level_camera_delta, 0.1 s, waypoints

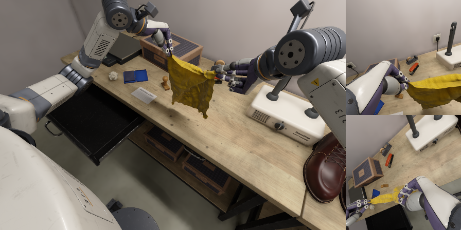R 147 272 392, -74 39 55, 61 74 29, 0, tips 16 43 123, 23 54 125, 6 54 125, -10 43 56, -22 42 51. L -5 311 566, 41 91 -5, -49 17 -86, 0, tips 14 -40 125, 24 -48 125, 6 -49 126, -11 -43 56, -22 -42 51. Base. Camera 1510, 2 77 64, 100 -3 0

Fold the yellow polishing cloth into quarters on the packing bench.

R499498501496506508500t501509497i499496498m500495497r500499501l500500500 L497499502500500500500t502485494i497507497m499506497r501501501l501501501 B500500500
